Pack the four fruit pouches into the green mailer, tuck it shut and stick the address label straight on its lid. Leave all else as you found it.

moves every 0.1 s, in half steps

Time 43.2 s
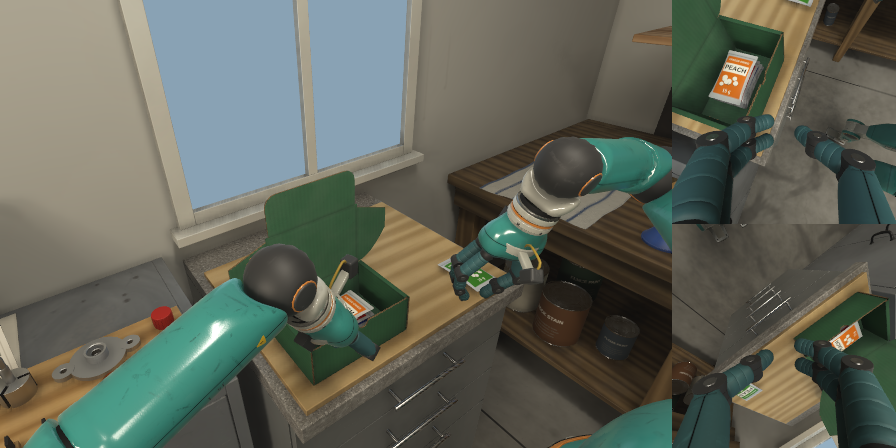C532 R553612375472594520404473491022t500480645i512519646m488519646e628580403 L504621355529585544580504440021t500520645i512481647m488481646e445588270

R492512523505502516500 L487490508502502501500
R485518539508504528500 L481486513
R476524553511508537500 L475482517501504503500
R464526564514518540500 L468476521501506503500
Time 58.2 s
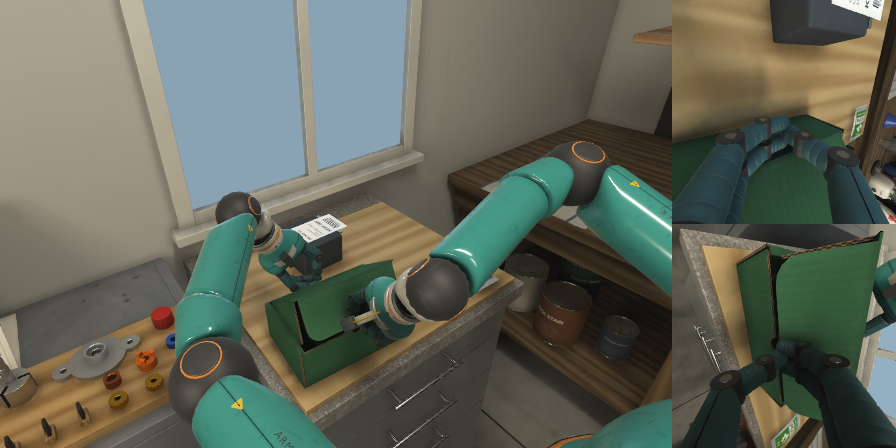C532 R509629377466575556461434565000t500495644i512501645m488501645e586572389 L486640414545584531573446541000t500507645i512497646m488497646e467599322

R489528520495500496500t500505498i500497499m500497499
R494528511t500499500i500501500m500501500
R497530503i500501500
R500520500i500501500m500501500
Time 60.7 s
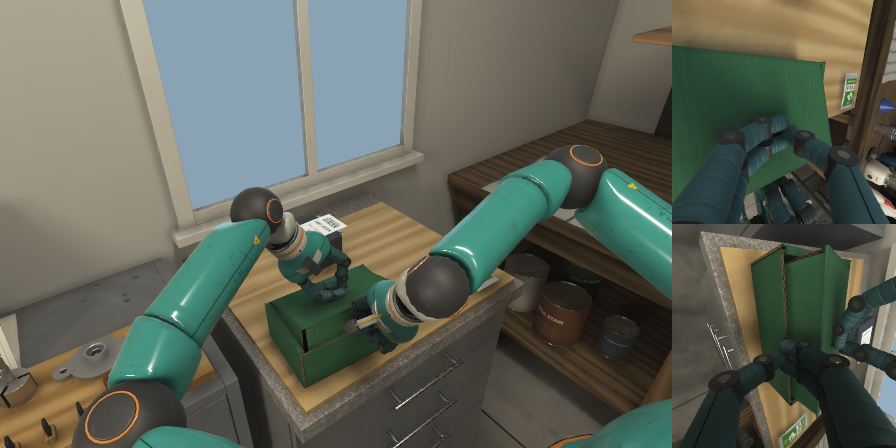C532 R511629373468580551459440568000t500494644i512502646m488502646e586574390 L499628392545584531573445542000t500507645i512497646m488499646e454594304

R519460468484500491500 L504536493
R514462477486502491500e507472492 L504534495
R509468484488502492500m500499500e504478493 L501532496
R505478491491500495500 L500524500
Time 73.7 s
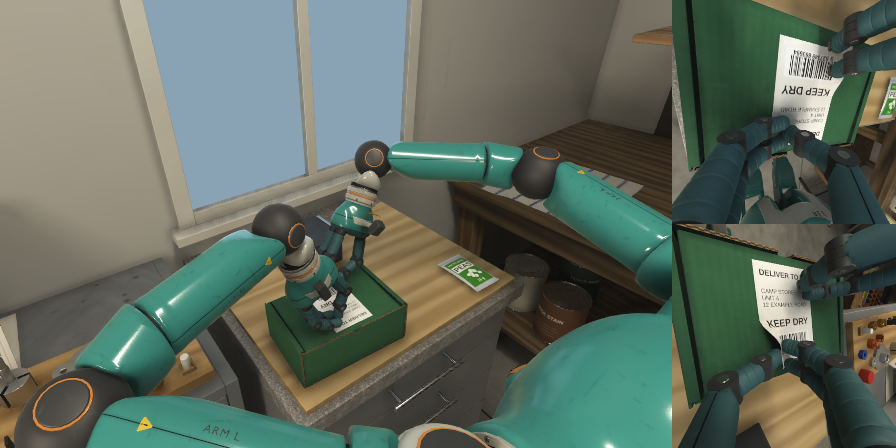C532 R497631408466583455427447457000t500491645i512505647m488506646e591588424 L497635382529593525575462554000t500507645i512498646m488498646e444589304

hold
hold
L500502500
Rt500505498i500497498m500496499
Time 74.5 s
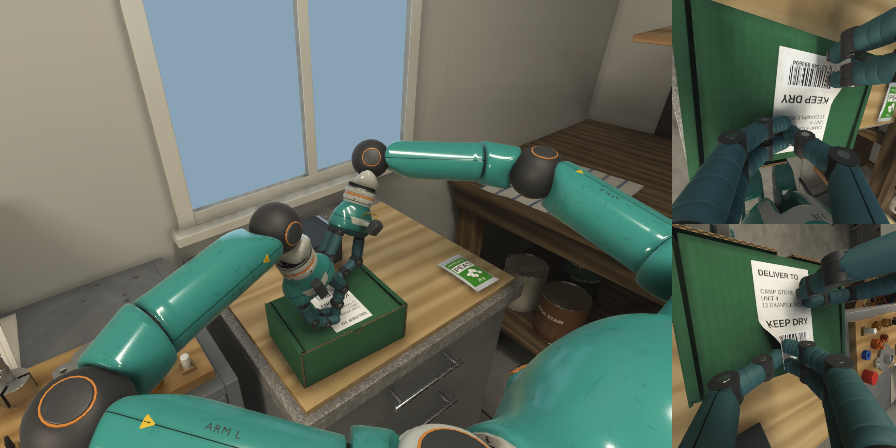C532 R497631407470585457425451456000t500492645i512505646m488506647e589587423 L496636385529592525575462554000t500508645i512499645m488500645e444590305

R493494496513500479500t500497500i500503500m500503500 L483508526
R493496496516500476500t500499500i500501500m500501500 L487512519
R494496498516500476500t500499500i500502500m500502500 L492514510
R496498499515500475500t500495500i500504500m500505500 L496518505
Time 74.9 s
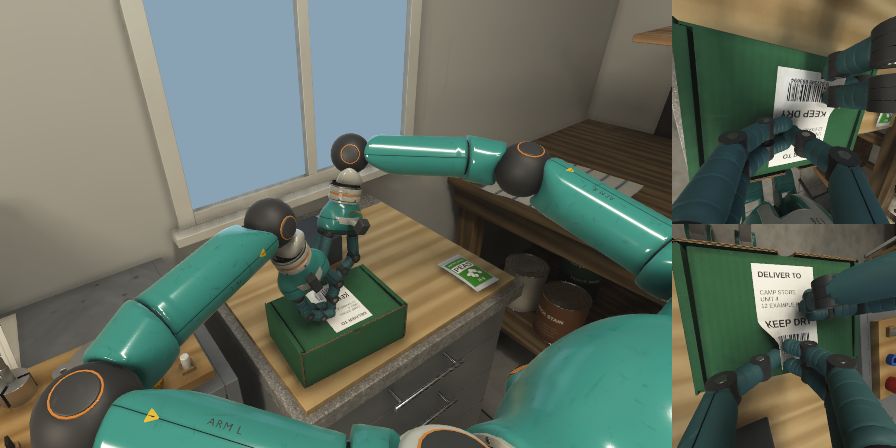C532 R496631407483592465419467452000t500490645i512507646m488508647e579582416 L494636388529592525575462554000t500508645i512500644m488501644e444591307

R498500499514500477500t500488500i500512500m500510500
R498500499513500479500t500487500
R499502502512500483500t500489500i500508500 Lt500489495i500503499m500502499
R501500503509500486500t500492500m500503500 Lt500482491i500508496m500508496
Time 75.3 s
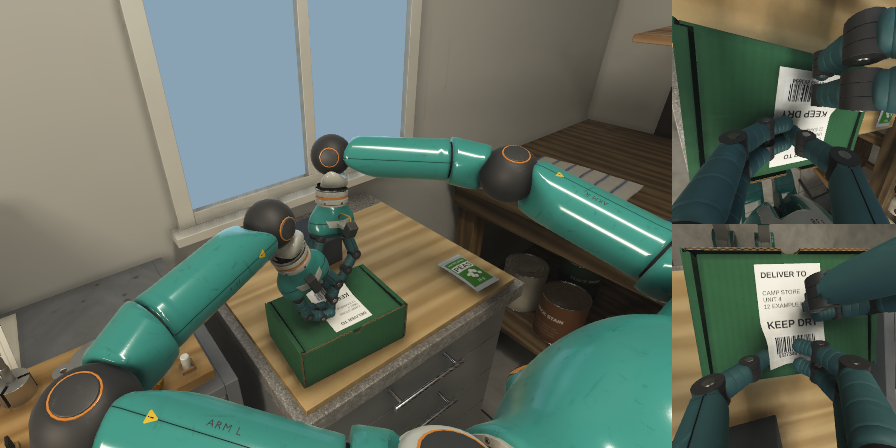C532 R496632406498597475415485450022t500478645i512518646m488517646e571581409 L494636388529592525575462554000t500508645i512501644m488502644e444591307

R504498506505500491500 Lt500479489i500511495m500510495
R506498506504500495500t500497500i500499500m500499500 Li500510495
Rt500508498i500493498m500493498
Rt500516495i500488496m500487496
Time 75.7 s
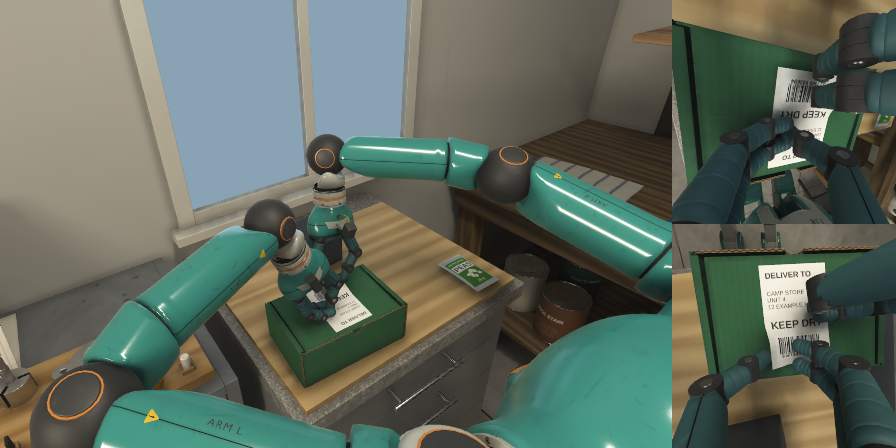C532 R497631407501597477414489450017t500480644i512515645m488514646e569580407 L494636388529592526575461554000t500506644i512502644m488502644e444591307

Rt500521492i500485494m500485494
Rt500497502i500506502m500506502
Rt500489505m500510503
Rt500487505i500512504m500511503
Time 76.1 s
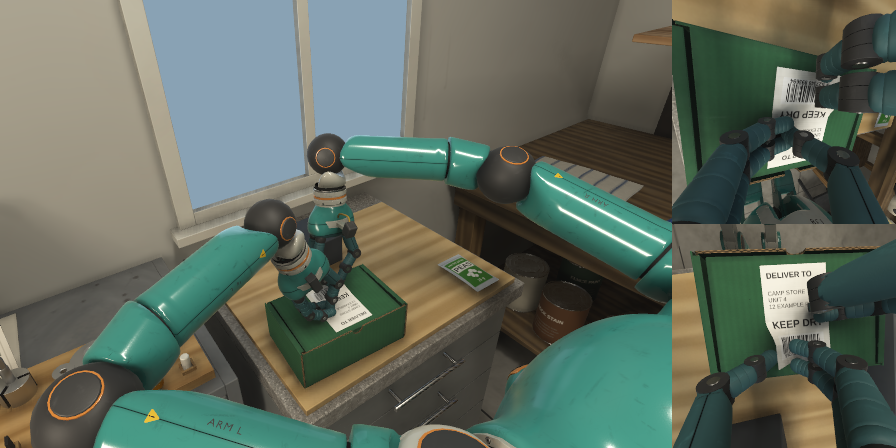C532 R497631407501597477414489450016t500483645i512515646m488516646e569580407 L494636388529592526575461554000t500506644i512502644m488502644e444591307

R499502504t500495502i500505501m500505501
Rm500501500
Rt500501500
hold
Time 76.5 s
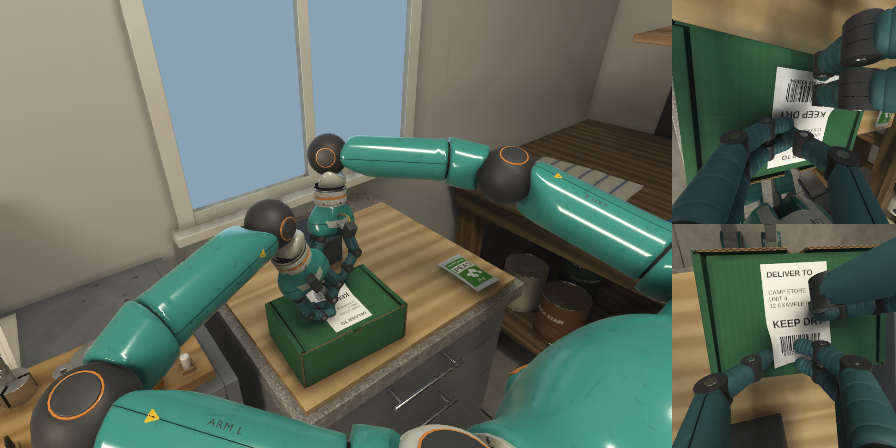C532 R497631407501597477414489450021t500480646i512518646m488519647e569580407 L494636388529592526575461554000t500506644i512502644m488502644e444591307

hold
R502500507 L498510499
R508496513e509490505 L496504501e501492503
R513488523497500503500 L487504515499498502500
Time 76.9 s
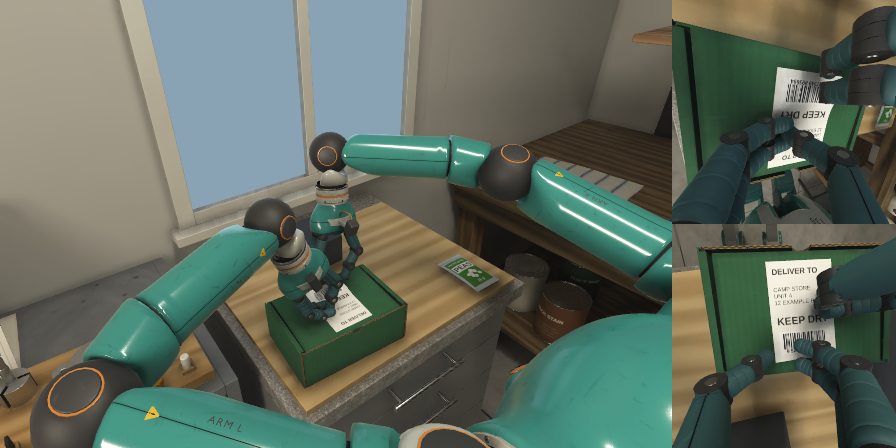C532 R498631409501597477414489450021t500480646i512518646m488519646e570580407 L493636389529592525575462554000t500505644i512502644m488502644e444590307

R518480529492500510500t500496500i500504500m500504500 L477502532499498502500
R520468540491500516500t500487500i500513500m500512500 L474502546
R521456549488500517500t500481500i500519500m500519500 L477502551
R521446551487500519500 L501504547
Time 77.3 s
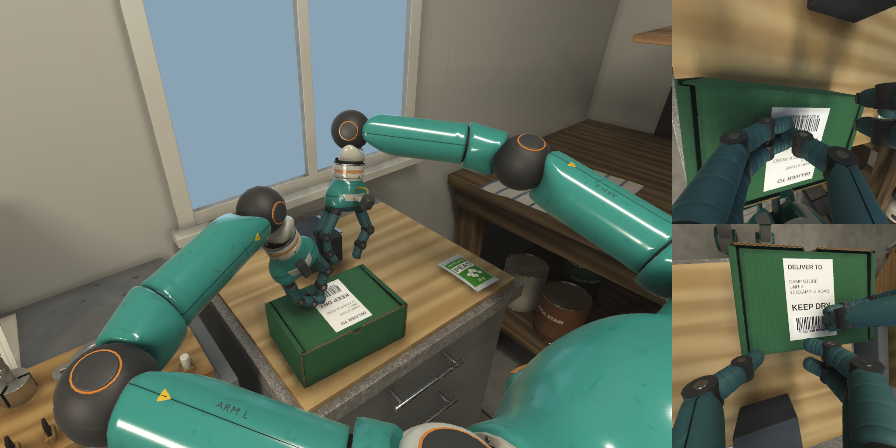C532 R502623418490595469416476451048t500467646i512532647m488531647e578578413 L489635398528592525575462555000t500505644i512502644m488501644e445591313

R517442550487500519500 L528504541
R515444545490500518500 L547504537
R511454535492500512500 L551504530
R508468526493500508500 L547506499
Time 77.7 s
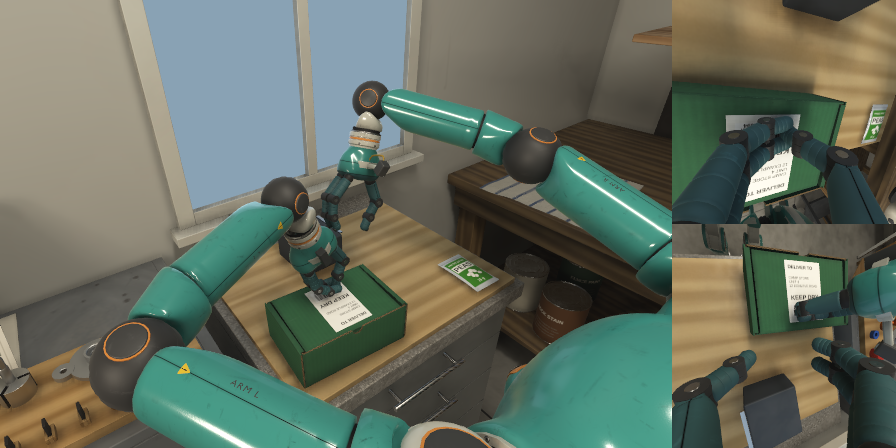C532 R505611426480591463420463453059t500461646i512537646m488538646e582576416 L498636404528593525575462555000t500505644i512501644m488501644e448592323

R502480513496500505500 L541506467
R501492504 L536506449
L535508444e491492472
L533508446e491488470
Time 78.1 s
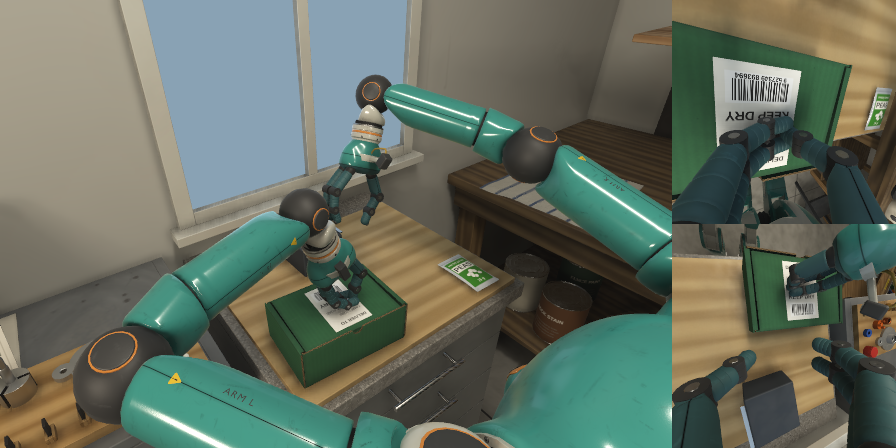C532 R505610427478590462420461454059t500461646i512537646m488538646e582576416 L505636394528592526575462555000t500505644i512501644m488502644e447591319

R499500502 L528506448
L500506456
L470506469
L461504497
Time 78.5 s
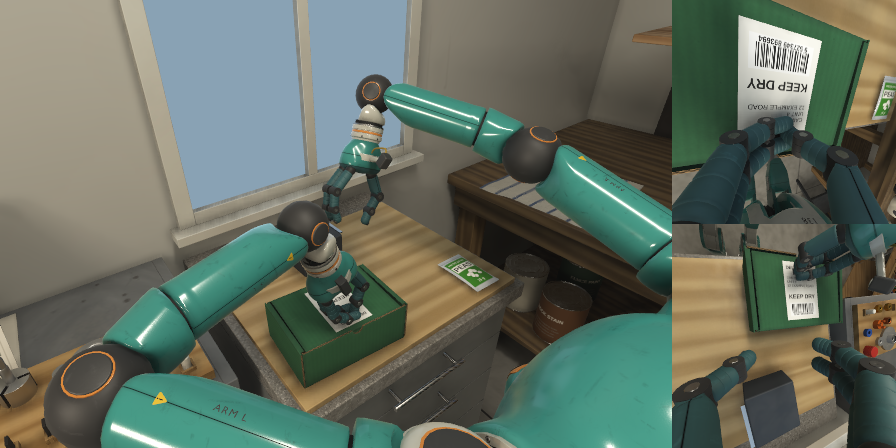C532 R505609427478590462420461454059t500461646i512537646m488538646e582576415 L504636386528592526574462555000t500505644i512501644m488502644e445589311

L465504524
L473504537
L475502536
L480492521
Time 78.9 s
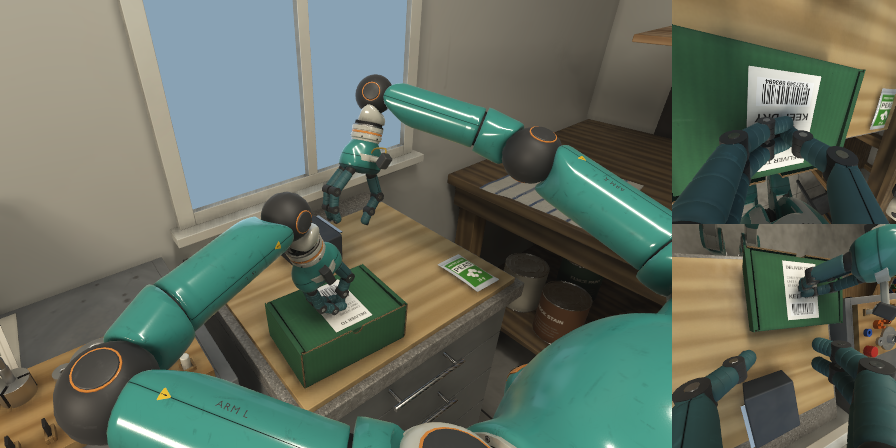C532 R505609428478590462420461454059t500461646i512537646m488538646e582576415 L498636393529593525575462555000t500505644i512501644m488501644e445591313

L487480502t500483491
L487458489t500493495i500501498m500500498
L482442484t500512501i500483502m500483502
L480432483t500521501i500472502m500473502
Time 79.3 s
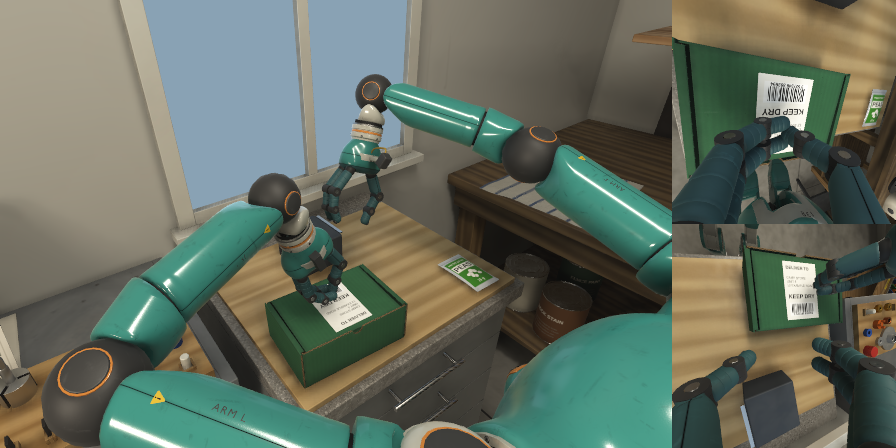C532 R505609427478590462420461454059t500461646i512537646m488538646e582576415 L495626391528593525575462555000t500509644i512494645m488494645e445588311

L481432481t500523502i500476502
L482442484t500518501i500481501m500481501
L485456487e500478487
L492476493
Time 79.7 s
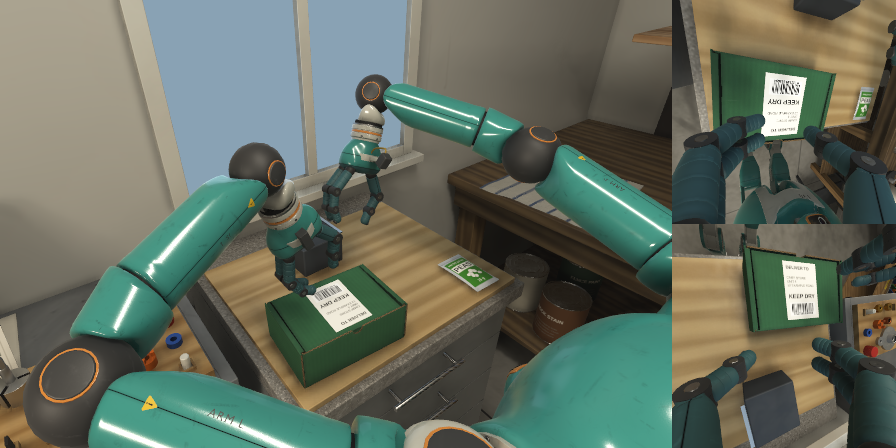C532 R505609428478590462420461454059t500461646i512537646m488538646e582576415 L491616388528593525575462555041t500530645i512472647m488472647e446583308

L499492497
Lm500499500
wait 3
R501500498
hold
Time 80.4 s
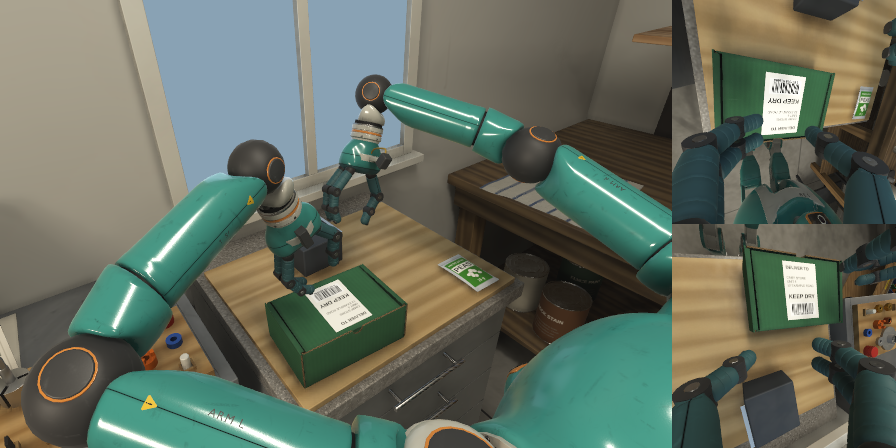C532 R505609427478590462420461454059t500461646i512537646m488538646e582576415 L491614387528593525575462555044t500531645i512470647m488470647e446582308

R501500498
hold
hold
hold
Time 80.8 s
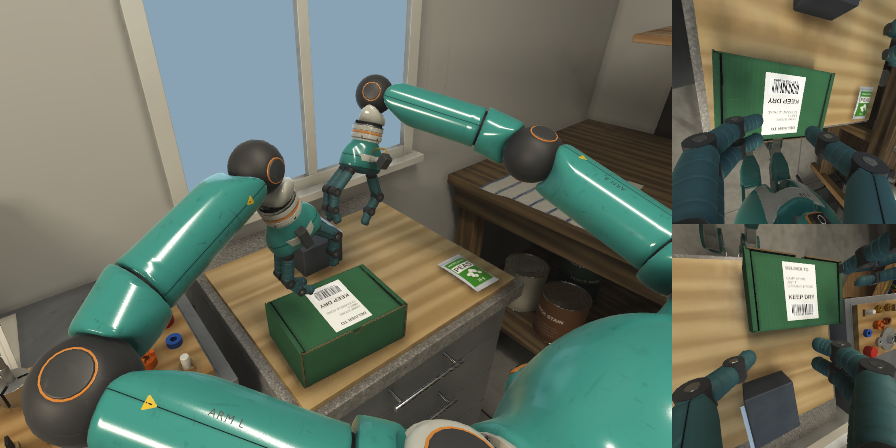C532 R505609427478590462420461454059t500461646i512537646m488538646e582575416 L491615387528593525575462555044t500531645i512470647m488470647e446582308

hold
hold
hold
hold
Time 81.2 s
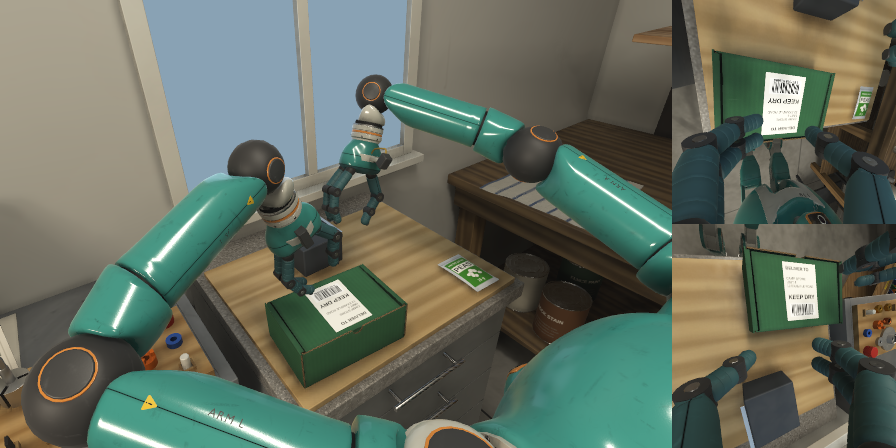C532 R505609427478590462420461454059t500461646i512537646m488538646e582576416 L491615387528593525575462555044t500531645i512470647m488470647e446582308

hold
hold
hold
hold
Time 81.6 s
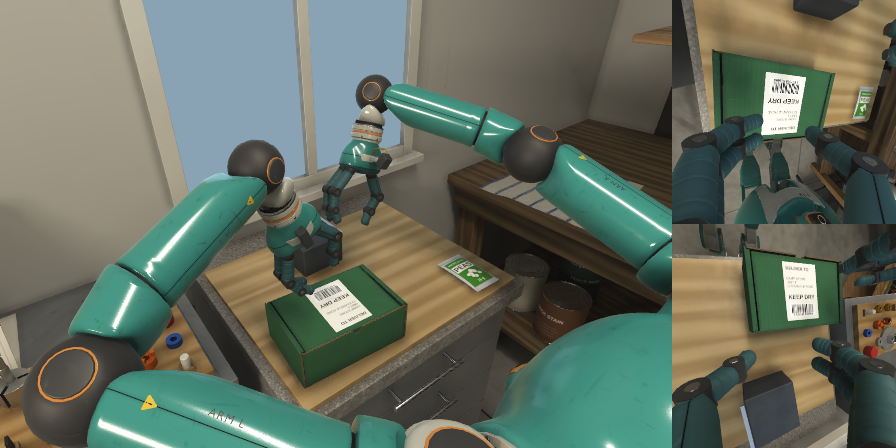C532 R505609427478590462420461454059t500461646i512537646m488538646e582576416 L491615387528593525575462555044t500531645i512470647m488470647e446582308

done
